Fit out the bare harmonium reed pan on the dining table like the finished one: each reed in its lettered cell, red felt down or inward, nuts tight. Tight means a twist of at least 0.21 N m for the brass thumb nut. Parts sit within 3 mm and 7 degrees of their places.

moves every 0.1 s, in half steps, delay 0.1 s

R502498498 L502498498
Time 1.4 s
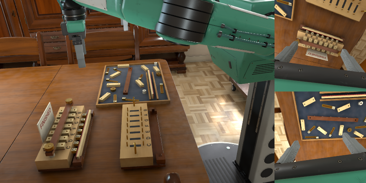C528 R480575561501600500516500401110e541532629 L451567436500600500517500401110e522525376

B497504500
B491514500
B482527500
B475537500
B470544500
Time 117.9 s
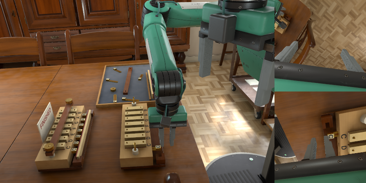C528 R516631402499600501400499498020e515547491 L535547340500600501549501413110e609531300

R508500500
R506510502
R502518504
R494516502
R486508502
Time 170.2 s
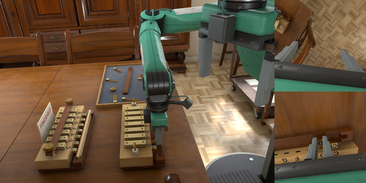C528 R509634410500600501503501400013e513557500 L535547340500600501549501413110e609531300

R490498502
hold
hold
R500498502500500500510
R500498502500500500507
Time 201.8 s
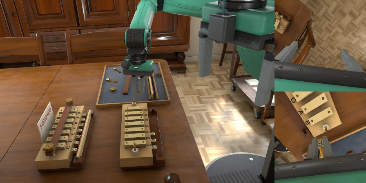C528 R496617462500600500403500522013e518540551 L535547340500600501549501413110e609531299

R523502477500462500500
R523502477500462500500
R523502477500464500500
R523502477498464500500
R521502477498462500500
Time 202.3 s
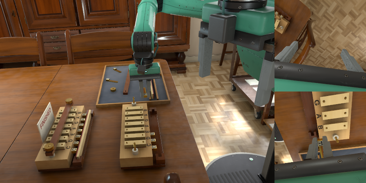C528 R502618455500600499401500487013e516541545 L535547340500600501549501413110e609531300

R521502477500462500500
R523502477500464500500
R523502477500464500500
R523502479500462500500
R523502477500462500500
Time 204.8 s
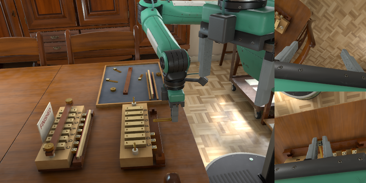C528 R525625427502600501502501400013e511548516 L535547340500600501549501413110e609532300

hold
R502510502e500498494
R502524502e500508492
R502534502
R500536502
R494526502498498502500
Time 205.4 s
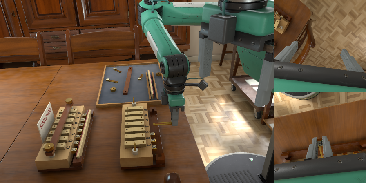C528 R525631427502600501501501400013e511551515 L535548340500600501549501413110e609532300

R488516502
R480506501
R474502501
R464500503
R456498503
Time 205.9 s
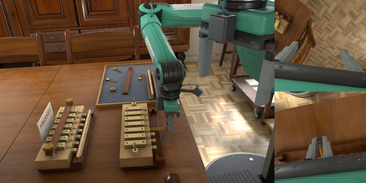C528 R520635427501600500502500400013e511553516 L535547340500600501549501413110e609532300

R452498500
R452498500
R462498501
R474498501
R484498501
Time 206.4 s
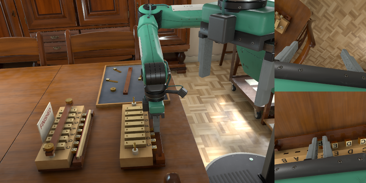C528 R508635427501600500502500400013e511554517 L535548340500600501549501413110e609532300

R492498502
R498498502
R500498502
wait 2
R500498502500502500510
R500498502500502500507
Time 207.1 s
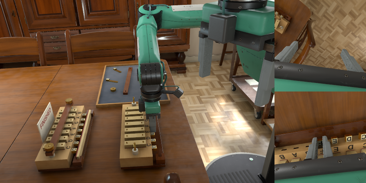C528 R506635427501600500502500400013e511555517 L535547340500600501549501413110e609532300

hold
hold
R502490502
R502478502
R502464506
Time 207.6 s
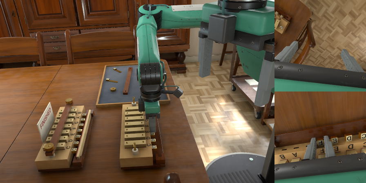C528 R506634427501600500502500400020e511554517 L535548340500600501549501413110e609532300

R502454512500504500500
R499454532500514500500
R496464558500526500500
R495478578500534500500
R495490586500536500500
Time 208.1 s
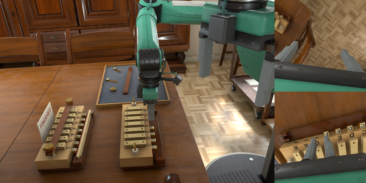C528 R505623436501600500488500401020e512548529 L535548340500600501549501413110e609532300

R493496588500538500500
R493500586500538500500e518490577
R493500586502538500500
R495500586502540500500
R493500588500540500500
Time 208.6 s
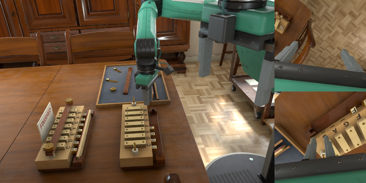C528 R503623459500600500453500412020e517546550 L535547340500600501549501413110e609532300

R493502588500538500500
R493502588500538500500
R493500586500538500500
R493500586500538500500e540498567
R495500586500538500500
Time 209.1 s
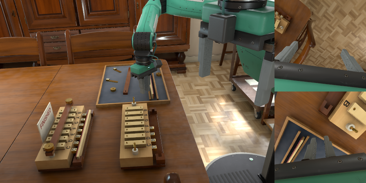C528 R501624482500600500424500434020e528546571 L535547340500600501549501413110e609532300

R495500586500538500500
R493500586502538500500
R493502586502538500500
R493502586500538500500e548504552
R493502586500538500500
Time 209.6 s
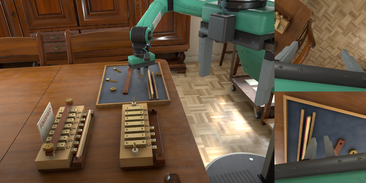C528 R499624506500600500406500466020e541548588 L535547340500600501549501413110e609532300

R493500586500538500500
R493500586500538500500
R493502586502538500500
R493506582502538500500
R495510578500536500500e541506527
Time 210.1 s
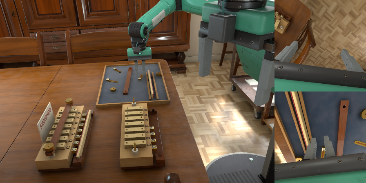C528 R497625527500600500400500498020e553550599 L535547341500600501549501413110e609532300

R496514564500528500500
R499518542500518500500
R499518522500510500500
R500512510
R502506502
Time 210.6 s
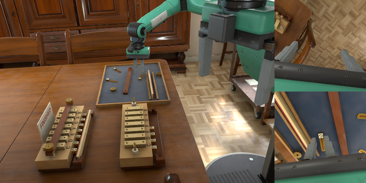C528 R496630542501600500402501521020e561553604 L535547341500600501549501413110e609532300

hold
hold
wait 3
R500498498
hold
hold
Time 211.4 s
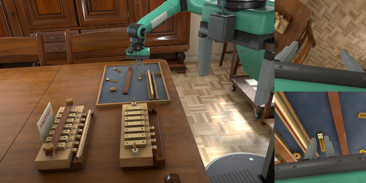C528 R496630541500600500402500521020e561553604 L535547341500600501549501413110e609532300

hold
R502510500
R502522500
R502530500500502500500
R502532500
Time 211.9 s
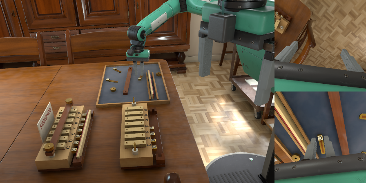C528 R496635541501600500402501522020e560554603 L535547341500600501549501413110e609532300

R502528500
R502520500
R502512500
R502506500
R502502500
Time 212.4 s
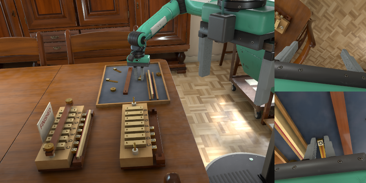C528 R496640541500600500402500522020e559555603 L535547341500600501549501413110e609532300

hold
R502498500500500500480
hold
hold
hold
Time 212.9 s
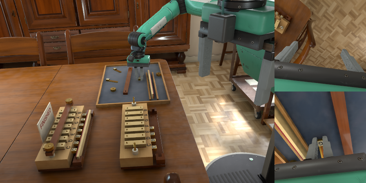C528 R496640541501600500402501522013e559555603 L535547341500600501549501413110e609532300

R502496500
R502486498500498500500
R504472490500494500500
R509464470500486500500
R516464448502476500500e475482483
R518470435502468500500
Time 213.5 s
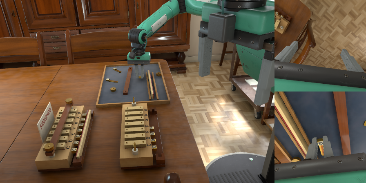C528 R497634537501600500401501514014e559554603 L535547341500600501549501413110e609532300

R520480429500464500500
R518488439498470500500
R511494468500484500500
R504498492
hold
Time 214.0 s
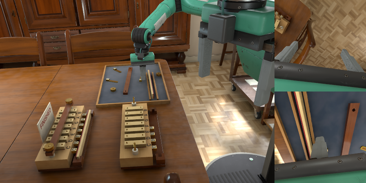C528 R501631523500600501400500491000e551551597 L535547340500600501549501413110e609532300

R502498502500500500524
R500492508500504500500
R497490518500508500500
R493490534500514500500
R490494548500520500500
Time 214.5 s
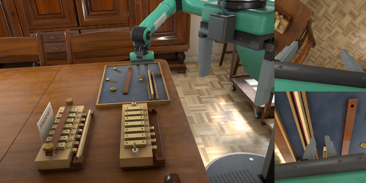C528 R500629527501600501400501497024e553552599 L535547340500600501549501413110e609532300

R490496550498522500500
R491500542498520500500
R493502528500514500500
R497502520502510500500
R500502510
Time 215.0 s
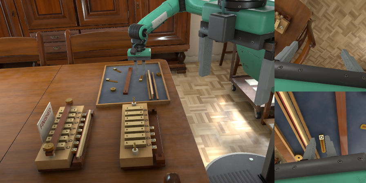C528 R497630536501600500401501512024e558553602 L535547341500600501549501413110e609532300

R500502506500502500500
hold
hold
R502500500
R502510500
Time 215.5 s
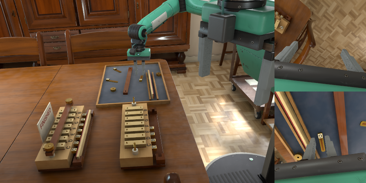C528 R497630537501600500401501513024e559553603 L535547341500600501549501413110e609532300

R502520500
R502530500
R502534502
R502528502
R502520500
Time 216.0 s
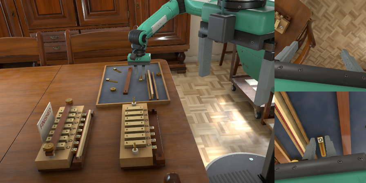C528 R497637538501600500401501513024e558555602 L535547341500600501549501413110e609532300

R502512500e494496496
R502508500
hold
hold
R502498500500500500476
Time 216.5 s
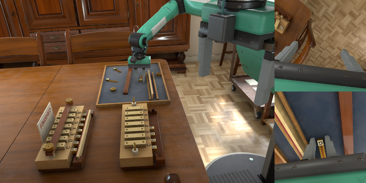C528 R497640538501600500401501513024e557555602 L535547341500600501549501413110e609532300

hold
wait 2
R502496500
R502486498
R504472490500496502500
R511462468500484502500
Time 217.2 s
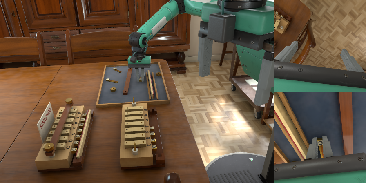C528 R497639537501600500401501513013e557555602 L535547341500600501549501413110e609532300

R516462446500474500500
R520470431500468498500
R520480425500464500500
R520486425500462500500e455488467
R522490425500462500500e453486462
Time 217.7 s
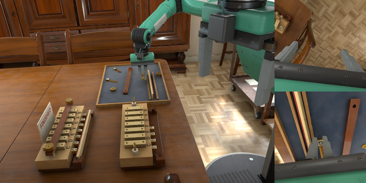C528 R501631521500600500401500486013e549552595 L535547340500600501549501413110e609532300

R523492423500462500500e451488458
R523492423500464500500e451492454
R522490425498464500500e454490452
R522490425498462500500e454494448
R522490425500462500500e452494442
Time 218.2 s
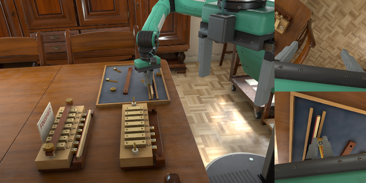C528 R507629500500600500412500452013e536549583 L535547340500600501549501413110e609532300

R522490425500464500500e454496440
R522490425500464500500e456494439
R522490425500462500500e458492437
R522490425498462500500
R522490425498464500500
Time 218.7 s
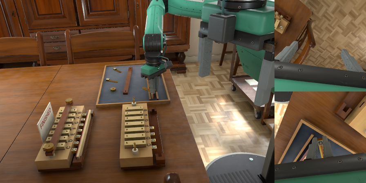C528 R512627481500600501432501427013e526547569 L535547340500600501549501413110e609532300

R522490425500464500500
R522492427500464500500
R520490425500462500500
R520490425498462500500e475496421
R522490425498464500500e478494423
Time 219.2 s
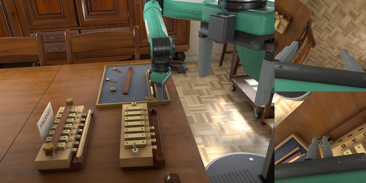C528 R517625460501600501462501408013e517547550 L535547340500600501549501413110e609532300

R522492427500464500500e482496423
R520496431500464500500
R518496437498468500500
R515500454498476500500
R511504472500486500500
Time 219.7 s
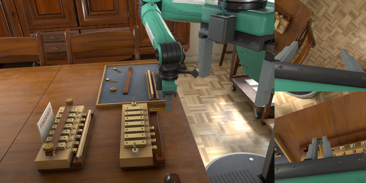C528 R523623439501600501496501400013e512546527 L535548340500600501549501413110e609533300

R506506486500492500500
R502506496
R502504500
hold
hold
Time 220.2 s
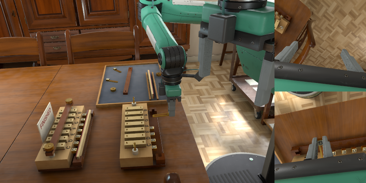C528 R524625436501600501502501400013e512547525 L535547340500600501549501413110e609533300

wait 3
R500498504
hold
R502498504
hold
hold
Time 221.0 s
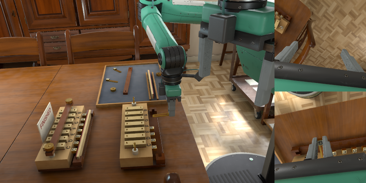C528 R524625436501600501502501400013e512547525 L535547340500600501549501413110e609533300

R500502502500500506500
R500508500500500510500
R502524500
R502538502
R500538502500500502500
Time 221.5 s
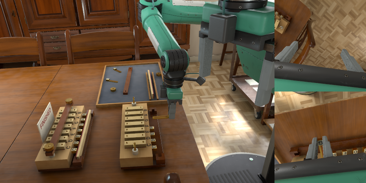C528 R524630436497600501502501400013e512550524 L535547340500600501549501413110e609533300

R494528502
R486514502
R476504501
R468500501
R462498503
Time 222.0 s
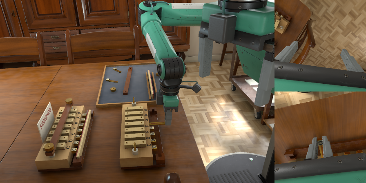C528 R519635436496600501502501400013e511552524 L535547340500600501549501413110e609533300

R452498502
R450498500
R458498501e500496498
R472498501
R484498501
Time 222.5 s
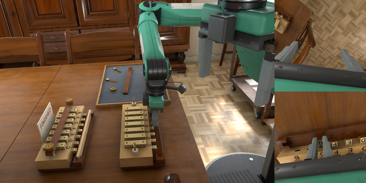C528 R507635436496600501502501400013e511552524 L535548340500600501549501413110e609533300

R490498502
hold
hold
hold
R502498502500500500510
R502498502500500500507
